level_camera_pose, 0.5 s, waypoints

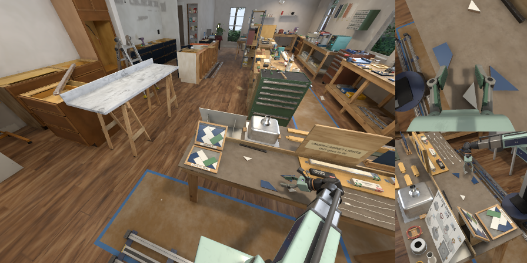R 567 811 428, -51 71 50, 70 -1 72, 60. Base. Camera 1685, 0 66 75, 100 0 0
R642703357449571550570499572060 B500500500

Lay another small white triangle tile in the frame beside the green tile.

R655706351444567549565500576060
